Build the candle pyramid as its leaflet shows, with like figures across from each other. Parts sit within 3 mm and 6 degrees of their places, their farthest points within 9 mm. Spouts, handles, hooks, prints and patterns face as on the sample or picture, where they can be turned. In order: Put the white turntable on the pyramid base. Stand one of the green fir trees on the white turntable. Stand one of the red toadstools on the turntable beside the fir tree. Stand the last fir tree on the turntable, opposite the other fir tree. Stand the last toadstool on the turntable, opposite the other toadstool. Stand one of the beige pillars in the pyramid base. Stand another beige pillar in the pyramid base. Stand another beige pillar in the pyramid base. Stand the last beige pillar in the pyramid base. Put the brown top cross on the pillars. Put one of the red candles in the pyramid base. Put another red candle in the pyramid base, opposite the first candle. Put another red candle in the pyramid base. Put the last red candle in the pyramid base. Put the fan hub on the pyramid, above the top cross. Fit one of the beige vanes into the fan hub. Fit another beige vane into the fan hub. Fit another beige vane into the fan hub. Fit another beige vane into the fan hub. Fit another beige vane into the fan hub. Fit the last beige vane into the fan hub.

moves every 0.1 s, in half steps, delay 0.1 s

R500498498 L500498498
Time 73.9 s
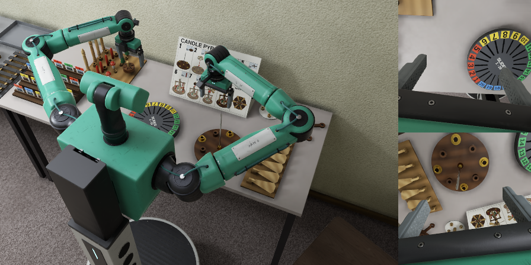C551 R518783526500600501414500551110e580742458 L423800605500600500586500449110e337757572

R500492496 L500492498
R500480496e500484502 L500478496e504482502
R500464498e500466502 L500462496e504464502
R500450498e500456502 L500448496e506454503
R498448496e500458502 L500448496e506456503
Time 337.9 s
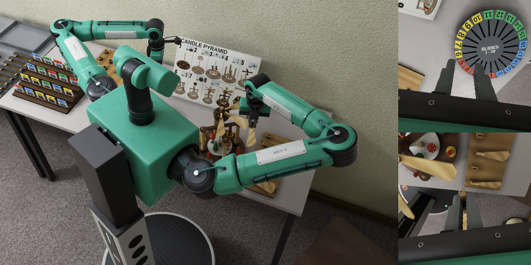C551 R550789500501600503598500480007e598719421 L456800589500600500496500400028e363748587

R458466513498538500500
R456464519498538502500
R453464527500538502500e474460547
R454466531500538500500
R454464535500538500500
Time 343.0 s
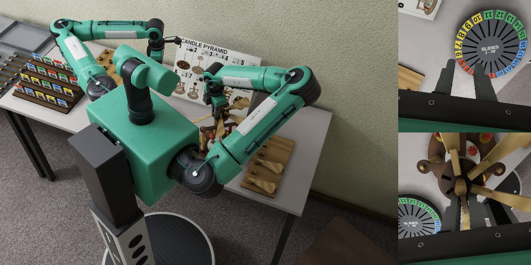C551 R518799524504600502542500409013e577706464 L456800589500600500496500400028e363748587

R503438492500502500500
R512426487500506500500
R529442475500512502500
R545470461500520504510
R563498445498530504500
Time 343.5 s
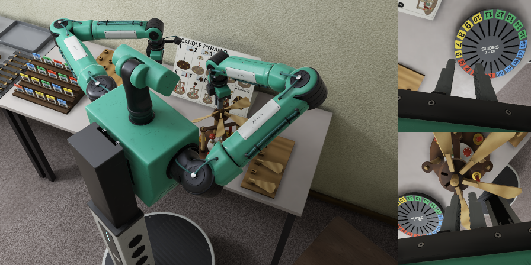C551 R522785520503600501536500407013e578701456 L456800589501600500496500400028e363748587

R572516434498536504500
R576522432500536504500e540512412
R576522434500536504500
R576522438500538504500
R577524446500538504500
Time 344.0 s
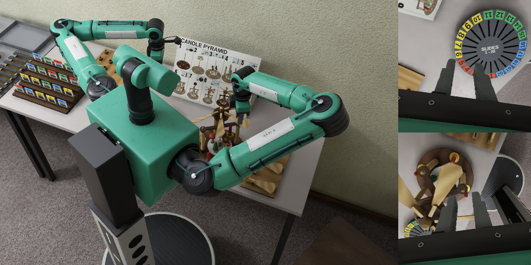C551 R544790502498600500500500400023e591704428 L456800589501600500496500400028e363748587

R577522461500536504500
R573522476500536504500
R562522501500532502500
R550526520500528502500e505512507
R539546529502522500500
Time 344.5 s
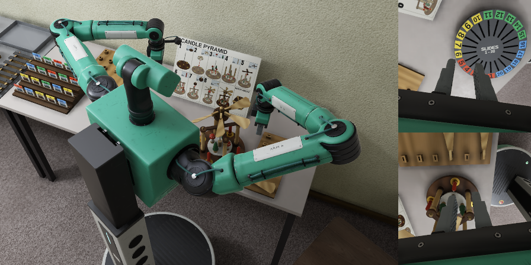C551 R562797499494600502469500405023e595711416 L457800589500600500496500400028e363748587

R529572530502516500500
R520592520502510500500
R515600512502506500500e518564538
R507604505500504500500e520578533
R502606502
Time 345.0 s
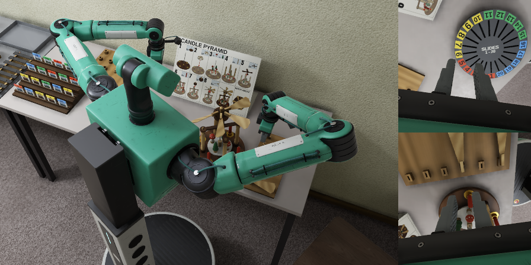C551 R567819504494600503460500408023e598721424 L457800589500600500496500400028e363748587

R500604500502502500500e516580522
R500598498e512584518
R498578496e509564511
R498552496
R498524498
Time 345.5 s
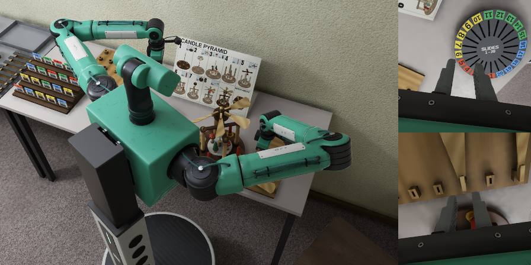C551 R567845505494600503459500409023e602742430 L457800589500600500496500400028e363748587

hold
R500498498
R500498498
R500500498
R500514500
R500530502500500498500e501534506
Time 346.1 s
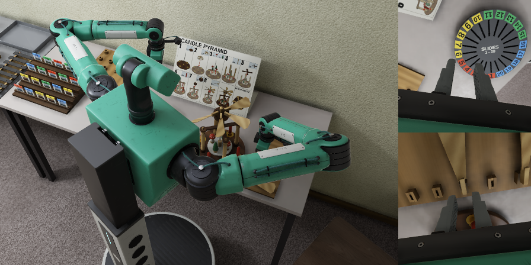C551 R567846505494600503459500409023e602743430 L456800589500600500496500400028e363748587

R500544500e502554504
R500548498
R500538498
R498524498
hold
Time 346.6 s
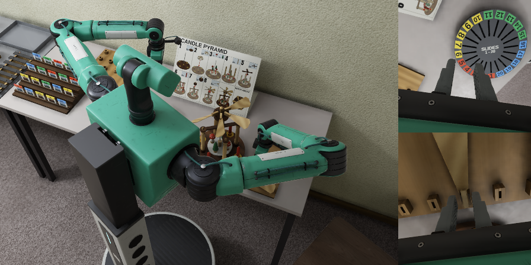C551 R568857506495600503459501409023e602753432 L457800589500600500496500400028e363748587

R500502498
hold
R500498498500500500477
hold
hold
